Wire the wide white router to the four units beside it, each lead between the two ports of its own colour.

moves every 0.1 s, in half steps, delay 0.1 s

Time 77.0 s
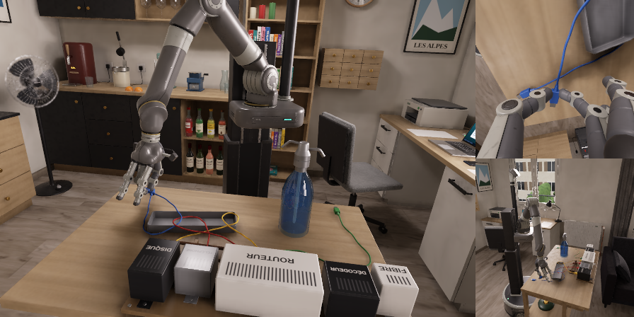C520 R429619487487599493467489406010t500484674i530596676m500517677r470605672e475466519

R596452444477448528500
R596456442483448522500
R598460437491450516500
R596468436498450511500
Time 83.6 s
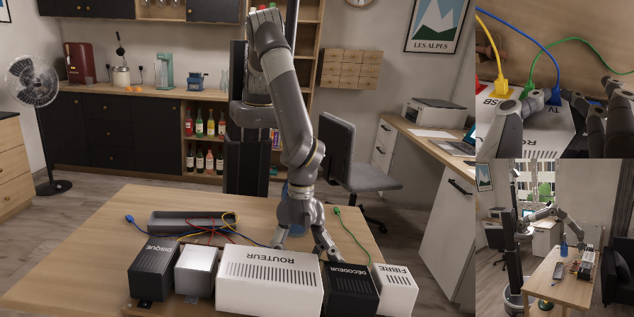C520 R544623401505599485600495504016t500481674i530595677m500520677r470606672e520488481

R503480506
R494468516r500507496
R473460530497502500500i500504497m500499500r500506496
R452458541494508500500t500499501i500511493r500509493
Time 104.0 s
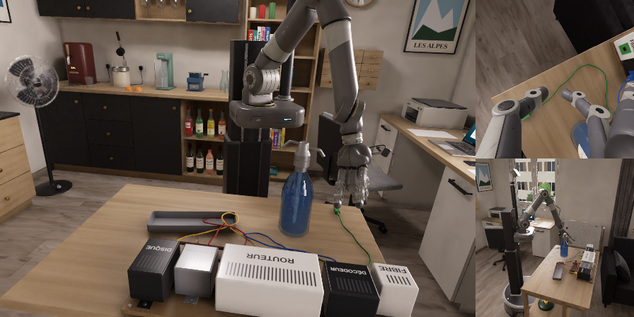C520 R602608459518593468434488426023t500476676i530625657m500522678r470624658e567456521

R501514552537554501500e564516539
R491518546536552508500e565526532
R484522542535548513500e561534523
R478526542529538513500e546534509
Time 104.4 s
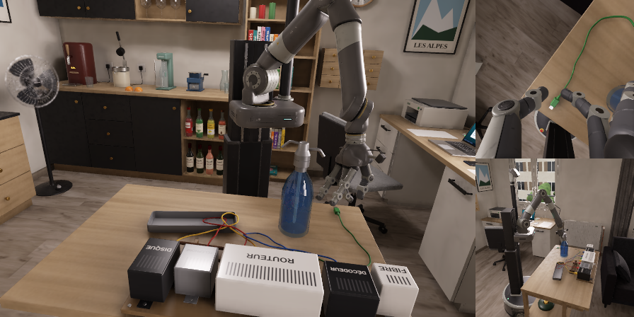C520 R602611471510599488409504460023t500476676i530625657m500522678r470624658e580459529

R472532540520526510500e531526499
R473534530512516505500
R478534512506506503500
R487524499
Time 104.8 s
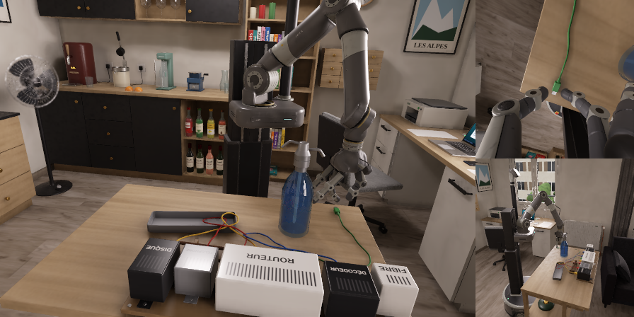C520 R597618480502600503402502482023t500476676i530625657m500522678r470624658e587465529

hold
R499500499
hold
hold
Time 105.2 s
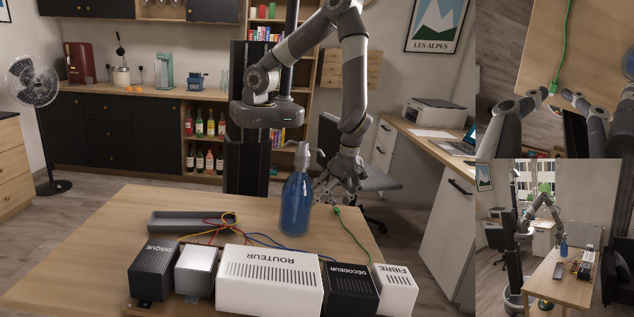C520 R595621480501600504402502482023t500476676i530625657m500522678r470624658e587467527

R500520500
R500538503497500500500
R500542503
R499536501
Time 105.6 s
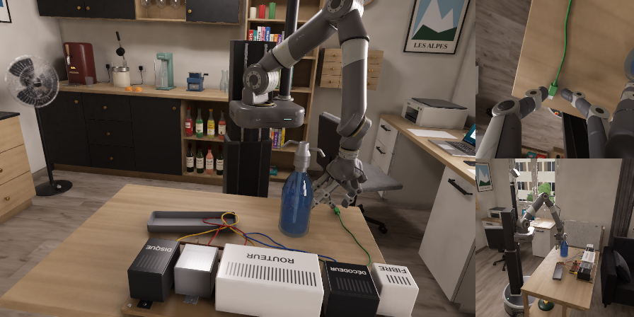C520 R595625480501600503402502482023t500476676i530625657m500522678r470624658e589469525

R500526500
R500516500
hold
Rt500505500m500496500
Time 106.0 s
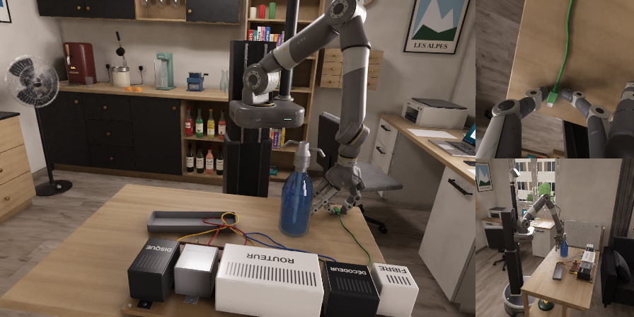C520 R595631480501600503402502482023t500476676i530625657m500522678r470624658e590473522

hold
Rt500505500m500496500
Rt500506500m500496501
Rm500496500
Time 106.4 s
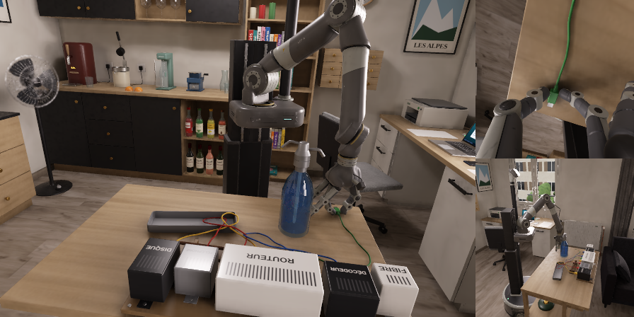C520 R596631480502600503402502482017t500478676i530625657m500519678r470624658e589473521

R497508500t500502499m500499499
Rt500516493i500498502m500477489r500498501
Rt500531484i500494505m500456473r500495504
Rt500541475i500491508m500445458r500492506
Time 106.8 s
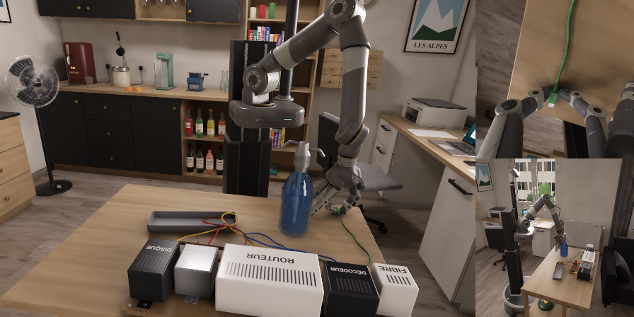C520 R596631480502600503402502482013t500480676i530624657m500516677r470623659e589473521

Rt500539476i500492506m500446459r500493505
Ri500492506r500496503
Ri500492506r500499501
Ri500492505r500501500
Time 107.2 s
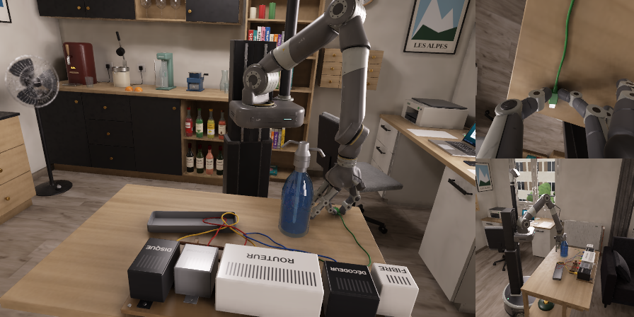C520 R596631480502600503402502482010t500483674i530614666m500515676r470608670e589473521

Rt500537478i500492505
hold
R500494503i500494503r500497502
R509478505
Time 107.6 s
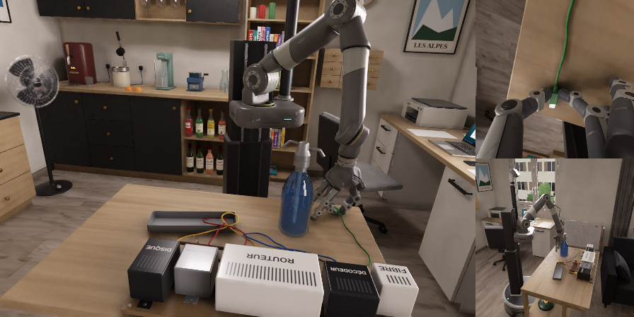C520 R596631480502600503402502482010t500483674i530605672m500515676r470608670e589473521

R520462496494490497500i500495502r500496502
R523452480485474492500i500495502r500499501
R521456468477458490500i500495502r500499501
R517466464468448490500
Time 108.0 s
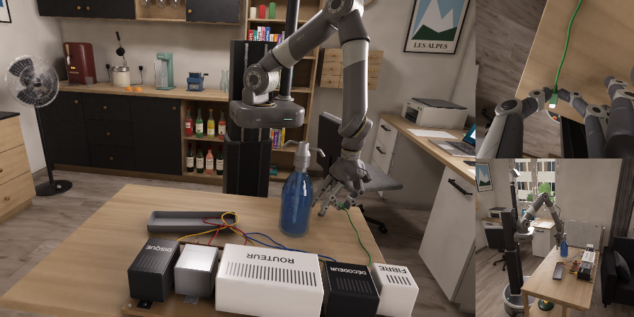C520 R599624479504600498404503473010t500483674i530598675m500515677r470605672e587467525

R514472464464442492500r500502498
R509474457463438496500
R509478449465434503500
R507484442471432511500
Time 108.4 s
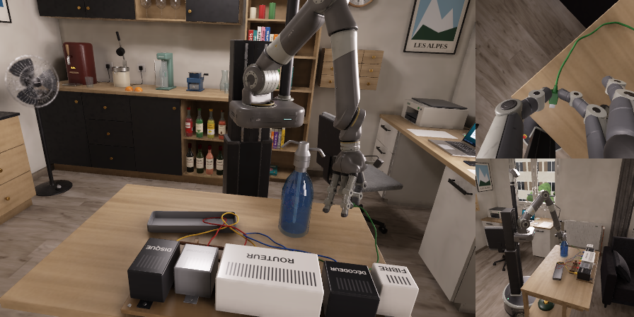C520 R603617469515596476425496434010t500483674i530595676m500515677r470603673e572460519

R506490440477432520500
R503494438480430522500
R498498436483430525500
R495500434483432525500
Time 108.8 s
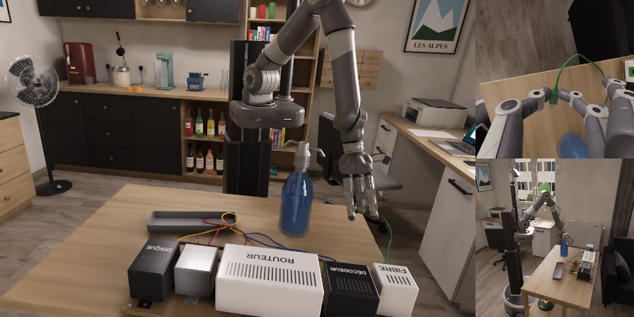C520 R604614456518593467471473408010t500483674i530595676m500515677r470602674e568461515

R497500435481432526500
R496500437483432528500
R493500437483432528500
R488500435483432528500
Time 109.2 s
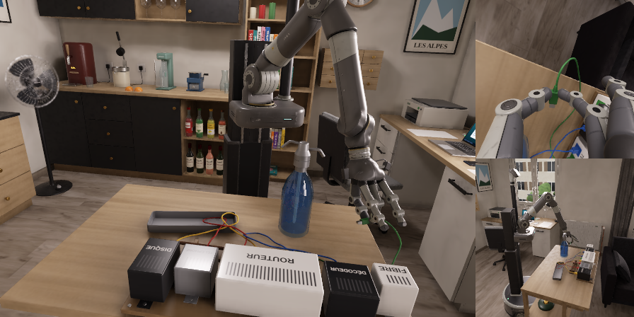C520 R603614441517592465528461412010t500483674i530595676m500515677r470602674e568465509

R486502438486432528500
R484508440493432531500
R483514439502432534500
R484514440511434532500
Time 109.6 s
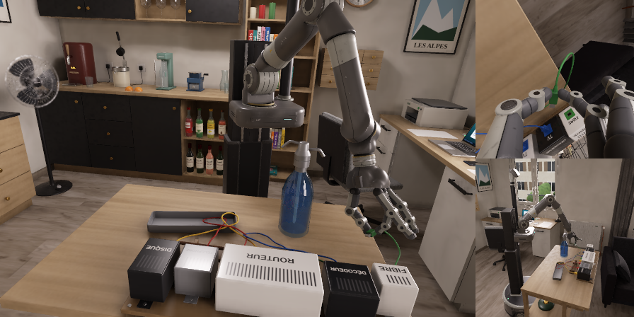C520 R600615428515592465576466444010t500483674i530595676m500515677r470602674e563470501

R484512440518438527500e444560433
R486510444524444522500
R488514448525454517500
R486516447519466512500
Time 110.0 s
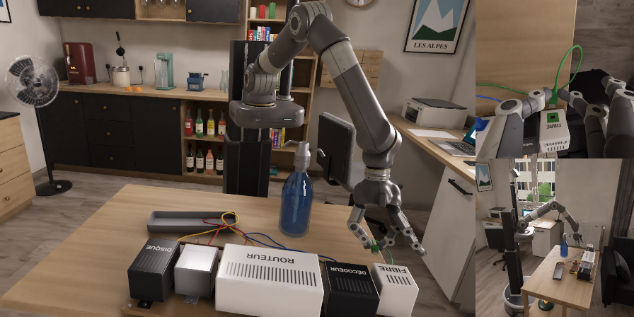C520 R597618415507598483598490484010t500483674i530595676m500515677r470602674e552483487

R486518450512478505500
R490516461504490501500
R494512473
R498506487
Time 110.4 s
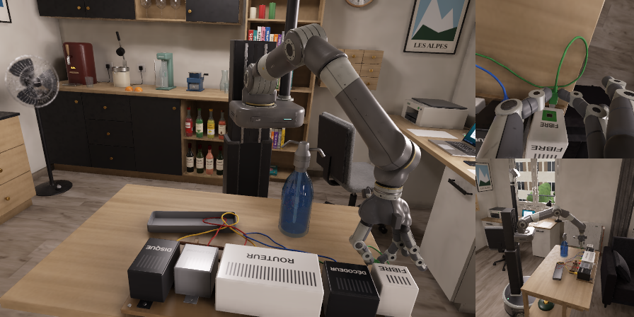C520 R594622405504600495600496502010t500483674i530595676m500515677r470602674e550498479

hold
hold
R500500500500500500500
hold
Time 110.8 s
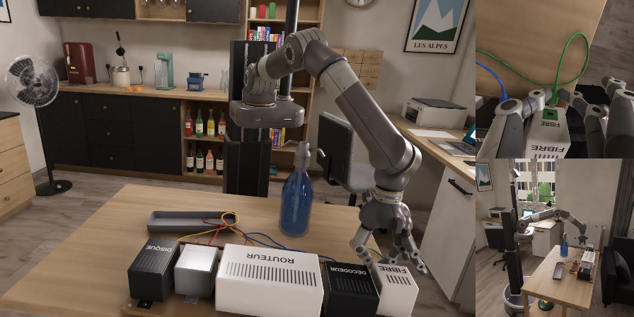C520 R594623403504600494600496502010t500483674i530595676m500515677r470602674e550500479

hold
hold
R500498492
R499500483500502500500m500445458
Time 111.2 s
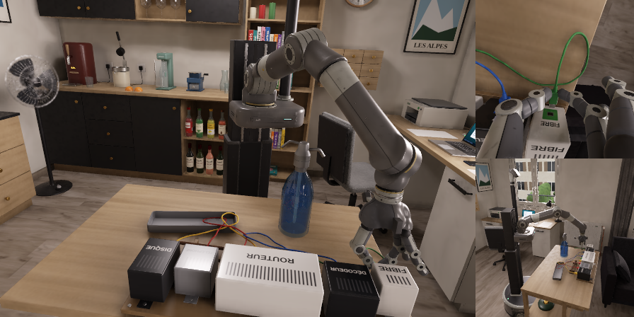C520 R594623403504600494600496502010t500483674i530595676m500515677r470602674e550500479

R498500482
R498500482
R498498485
R497500489
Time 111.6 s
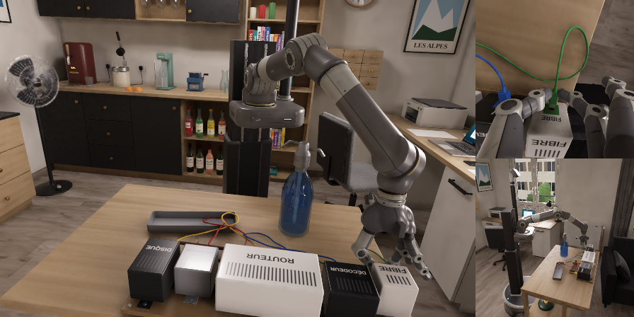C520 R593623399504600494600496501010t500483674i530595676m500515677r470602674e550504478

R498500490
R500500492
R498500493
R498500493
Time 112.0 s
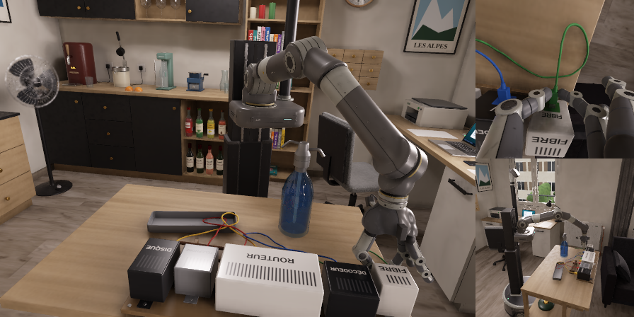C520 R593623397504600495600496501010t500483674i530595676m500515677r470602674e551506477

hold
hold
R498500490494500500500
R498500487487500502500
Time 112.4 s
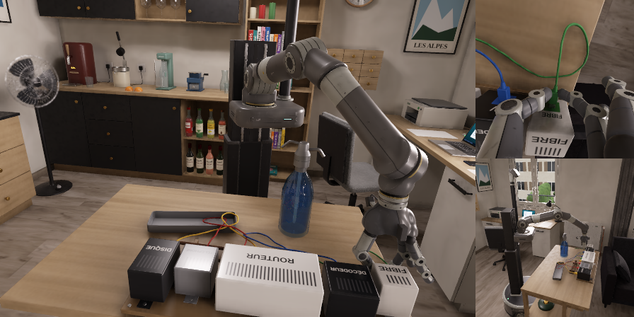C520 R593623397504600494600496501010t500483674i530595676m500515677r470602674e551506477

R498500485485500502500
R498500482487498502500
R497498476490498502500
R499498472t500538477m500446459
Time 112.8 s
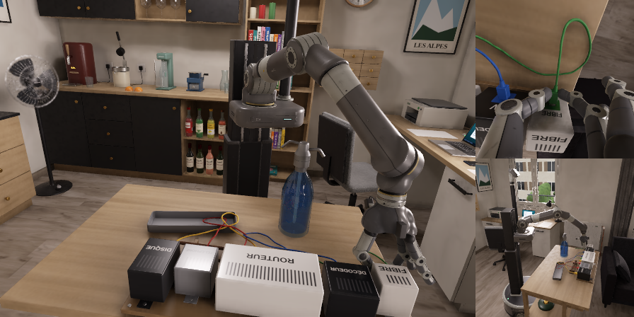C520 R593624396502599487600498501010t500483674i530595676m500515676r470602674e551503478

R497498468
R497500462
R497500459
R499502472
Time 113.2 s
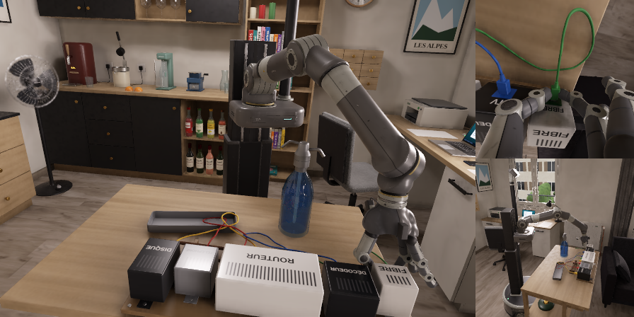C520 R593623392502599485600498501009t500483674i530595676m500515676r470602674e552505478

R499498480
R500500479
hold
hold
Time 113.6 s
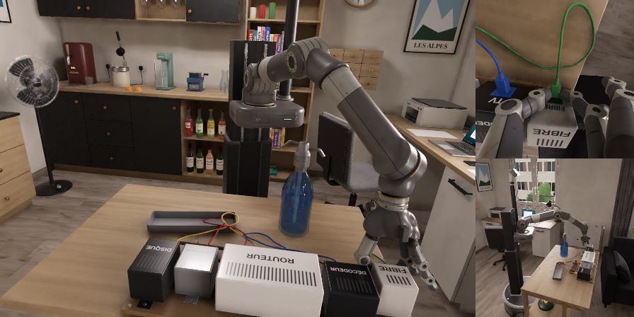C520 R593624392502599485600498500009t500483674i530595676m500515676r470602674e552506478

R499500480
Rt500534480m500450465r500506497
R499500486t500516493m500474488r500503499
R501498493t500499500m500499500r500499501
R501500496t500498500m500501500
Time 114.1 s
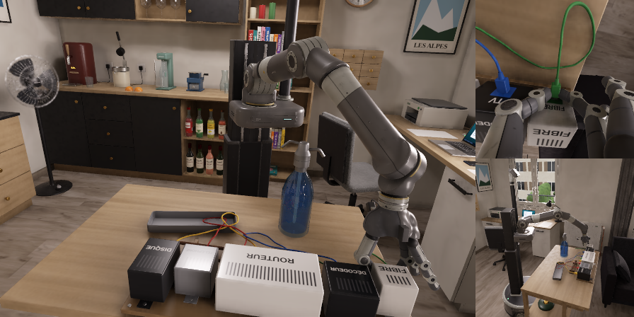C520 R593624392502599485600498500010t500482674i530595676m500516677r470605672e552506478

R500500497t500498500m500502500
R502498515501504501500t500497500m500503500
R508498545504510504500t500499500i500508496m500501500r500506496
R509502546504510504500
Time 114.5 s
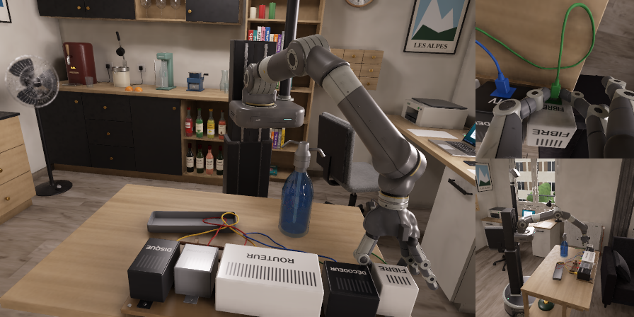C520 R593623393501599485600499499016t500479675i530595676m500519677r470602674e553504478

R505506524t500501500
Ri500505497r500504497
R500504500t500500501i500512492m500500501r500510493
Rt500499501i500516489m500501501r500513490
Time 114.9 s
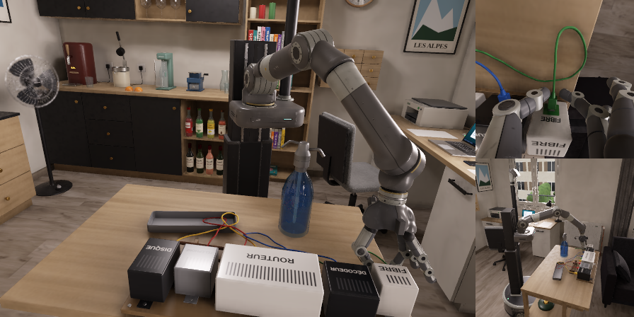C520 R594624399499599486600500494017t500479675i530603672m500519677r470608670e555500480

Rt500499501i500518487m500500501r500514489
Rt500503501m500495500
R497500500t500504500
Rt500505500m500495500
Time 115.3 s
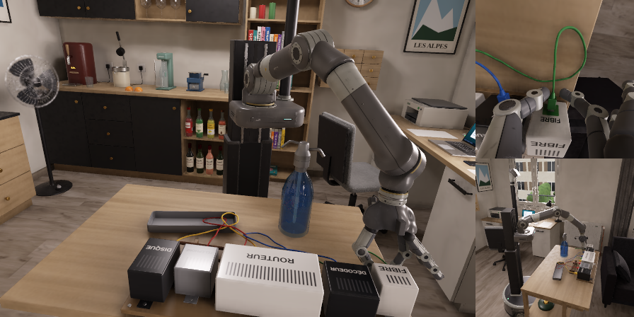C520 R594624399499599486600500495017t500479676i530623658m500518678r470623658e555501480

Rt500505500m500495500
Rt500505500m500495500
Rt500499500m500495500
Rt500502499m500496498
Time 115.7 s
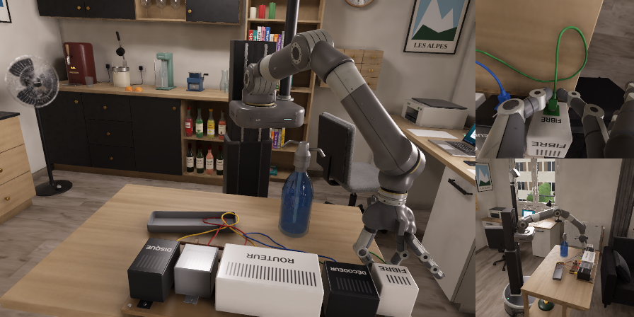C520 R594624399499599486600500495005t500484676i530624657m500512678r470624657e555500480

Rt500519491i500496504m500473485r500498502
Rt500534481i500493506m500455468r500494505
Ri500493506m500455469r500491508
Rt500526486i500492506m500462476r500492506
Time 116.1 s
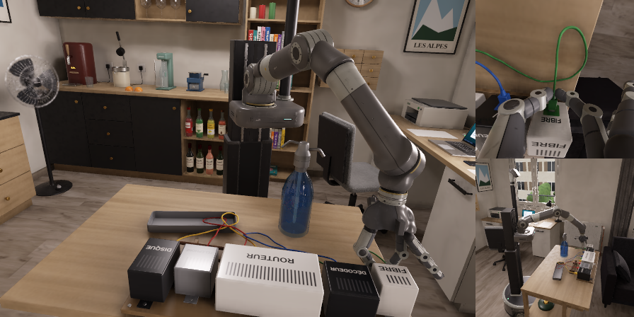C520 R594624399499599487600500494000t500486675i530621660m500509677r470622659e555500480

Rt500523489i500492506m500466480r500492506
Rt500527485i500492506m500460474r500492506
Rt500531483i500492505m500455469r500492505
Rt500536478i500492505m500450461r500493505
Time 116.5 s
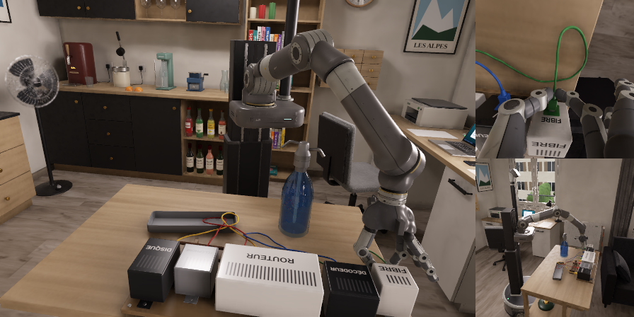C520 R594624399499599487600500494000t500486675i530612667m500509677r470612667e555500480

R498498493t500538475i500492505m500447456
R499498486i500492504r500496502
R498498482i500495503r500501499
R496496478i500497502r500502499
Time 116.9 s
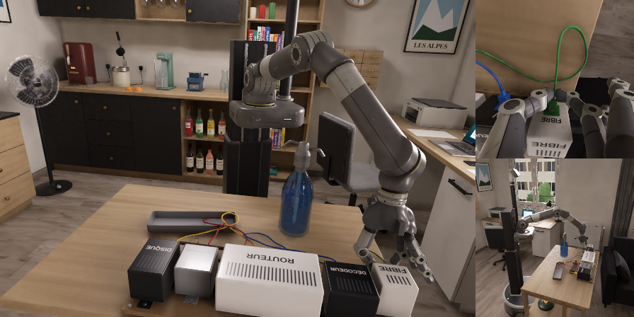C520 R594624399499599487600500494000t500487674i530602673m500509677r470605672e555501480

R496496472i500497501r500498501
R496496469i500499500r500498501
R494494465
R496496469i500498501r500499500
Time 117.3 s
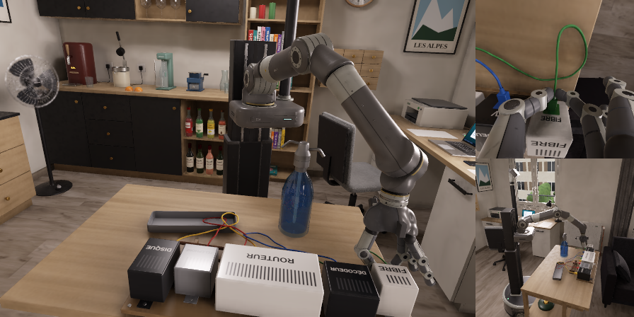C520 R594624398499599488600501494000t500487674i530597675m500509677r470603673e555504479

R495496463
R494496459i500497501r500497502
R494496456r500496502
hold
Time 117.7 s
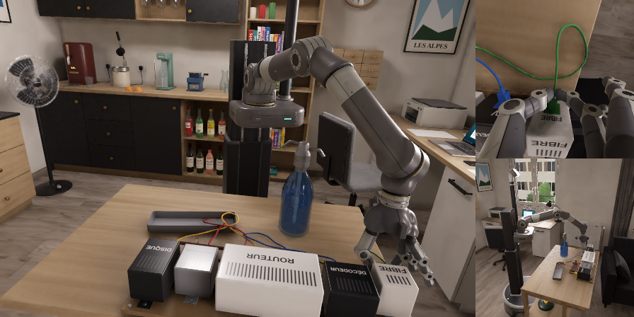C520 R594624397499599489600501494000t500487674i530596676m500509677r470602673e555505479

hold
R497496476r500498500
R498496493
R500496500r500497501
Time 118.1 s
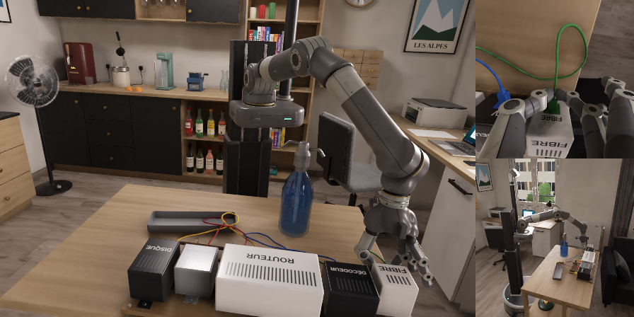C520 R594624398499599488600501494000t500487674i530595676m500509677r470598675e555504479

R499496501
R500496497
Rt500537476m500447457
R500496494t500526485i500508496m500459472r500507496
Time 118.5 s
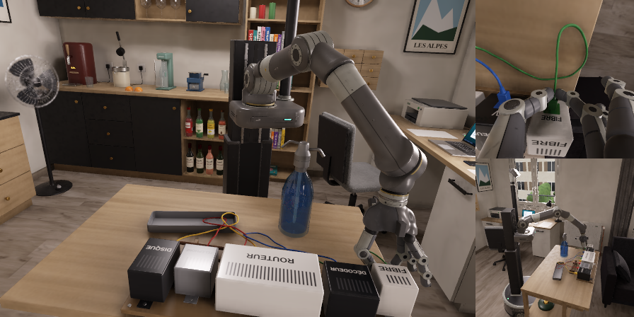C520 R594624398499599487600500494000t500487674i530595676m500509677r470595676e555502479

Rt500505496i500517491m500489493r500520489
Rt500488501i500522487m500513501r500522487
Rt500486501i500522484m500517501r500516489
Rt500486502i500513489m500518502r500513490
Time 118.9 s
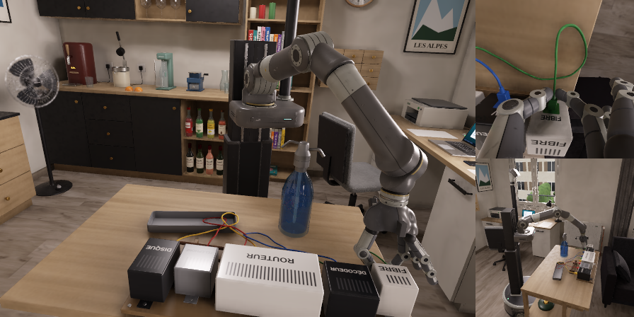C520 R594624398499599487600500494004t500484674i530611668m500511676r470612667e555502480

Ri500507494m500508501
Rt500498501
Rt500501500m500499500
R500496500
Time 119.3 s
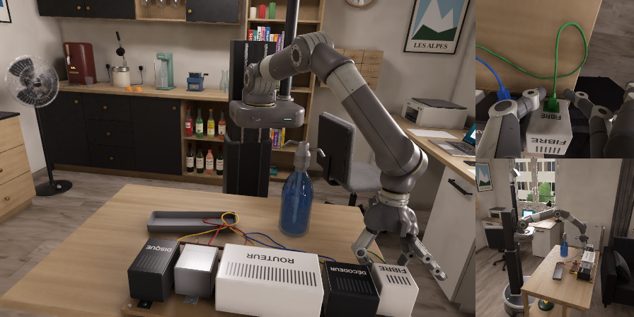C520 R594624397499599486600500495032t500471676i530624657m500526678r470625657e555502480

R500490500t500504500m500497501
R502480507t500505498i500499501m500493498r500499500
R502468513499500499500t500518493i500495505m500474489r500497503
R497450519496500496500t500505499i500499500m500492498r500501499
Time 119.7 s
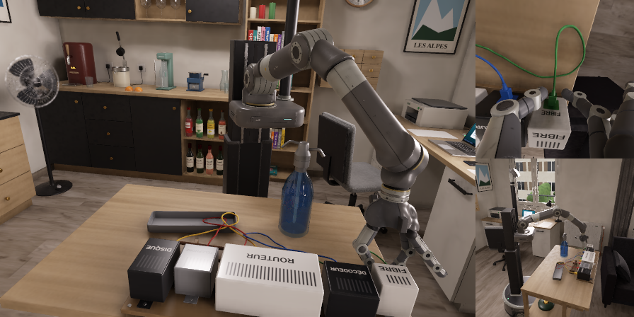C520 R594621398499599486600500495021t500476675i530624658m500520677r470622659e555500480

R491434524491500495500t500507498i500499501m500491497r500502498
R483422533485500492500t500496501i500501499m500506502
R479418541480498487500t500484503i500502499m500519504r500501499
R478424545478498485500t500475503i500502498m500529505r500502498
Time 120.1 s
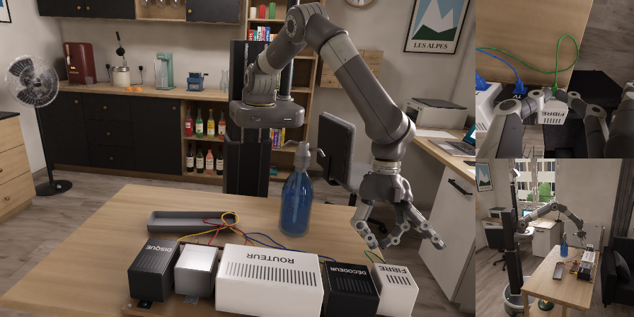C520 R592606404504597477600494495007t500482673i530622659m500512674r470623658e550483487

R478436545481500488500t500478502m500525503
R482450540485500489500m500514501
R486458536488500492500t500494500
R489468527493500496500
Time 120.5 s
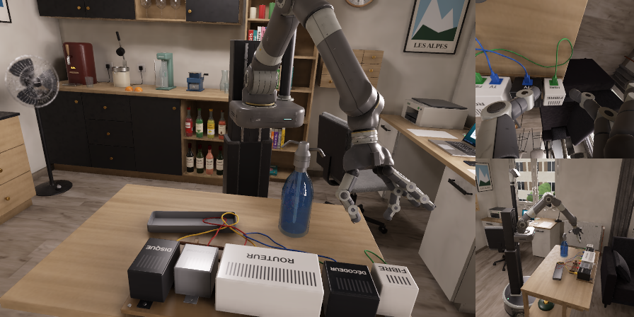C520 R588592413514592463599484497057t500459676i530624657m500539678r470625657e543463501

R494478519497500497500
R498490509
hold
R499500499
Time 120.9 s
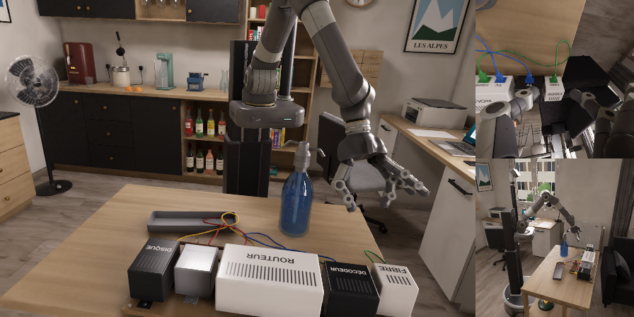C520 R587588417515591461598482498059t500458676i530624657m500540678r470625657e541457507

hold
hold
hold
hold
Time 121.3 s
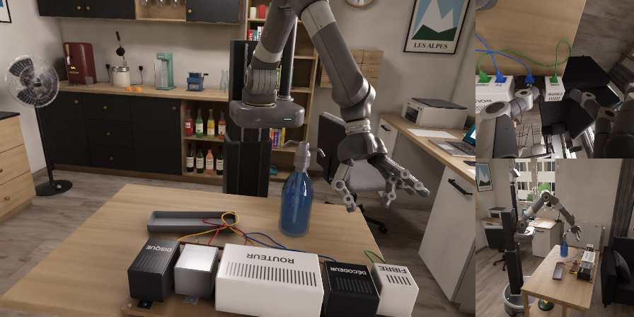C520 R587588416515591461598482498059t500458676i530624657m500540678r470625657e541457506

hold
hold
hold
hold
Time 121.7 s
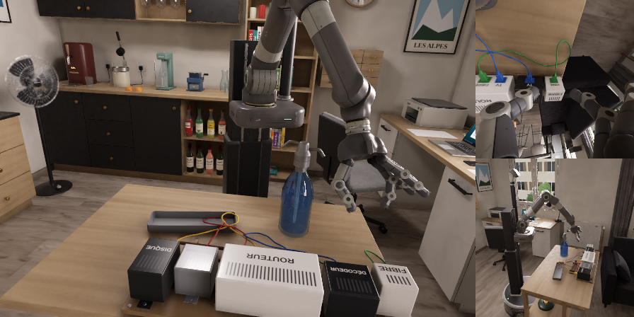C520 R587588416515591461598482498059t500458676i530624657m500540678r470625657e541458506

done
